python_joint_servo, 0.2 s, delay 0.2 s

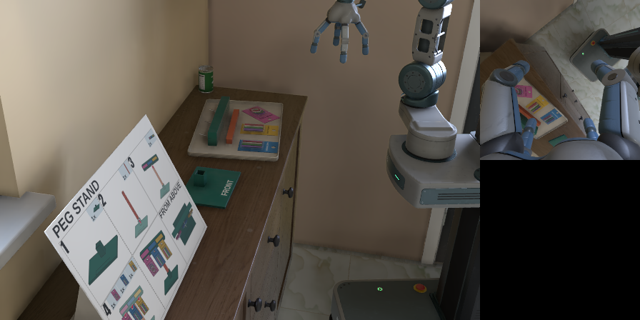R joints 92 -49 -8 101 -17 87 -113, 279 -342 274, 2 1 -100, 6 100 1, 149, tips 0 -84 158, 85 0 158, 0 85 158, -85 0 158. Torso joints 587. Base. Camera 717 1567 931, -5 -87 -49, -100 5 2
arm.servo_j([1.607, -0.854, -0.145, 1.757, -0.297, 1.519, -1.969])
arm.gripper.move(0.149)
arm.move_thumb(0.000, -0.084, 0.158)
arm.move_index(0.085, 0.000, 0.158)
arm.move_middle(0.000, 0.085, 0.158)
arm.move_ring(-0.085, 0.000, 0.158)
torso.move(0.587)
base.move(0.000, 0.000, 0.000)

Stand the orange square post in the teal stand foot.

arm.servo_j([1.545, -0.873, -0.130, 1.844, -0.176, 1.366, -1.838])
arm.gripper.move(0.120)
arm.move_thumb(0.000, -0.068, 0.158)
arm.move_index(0.069, 0.000, 0.158)
arm.move_middle(0.000, 0.069, 0.158)
arm.move_ring(-0.069, 0.000, 0.158)
